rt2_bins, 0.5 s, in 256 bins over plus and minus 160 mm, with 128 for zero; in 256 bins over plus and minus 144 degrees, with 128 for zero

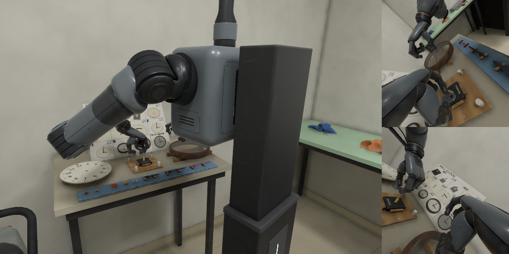R 487 -174 110, 41 12 -90, 86 27 43, 26, tips 17 17 107, 27 75 109, 6 44 75, -13 40 66. L 517 22 64, 8 2 -100, 13 99 3, 6, tips 17 -29 108, 25 -58 109, 6 -44 66, -13 -42 59. Base. Camera -387 534 483, 70 -66 -27, -68 -73 1

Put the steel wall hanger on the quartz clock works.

0 128 128 128 128 128 128 186 128 128 128 128 128 128 128 128 128 128 128 128 135 112 127 127 131 134 255 128 128 128 128 128 128 128 128 128 128 128 128 128 128 128
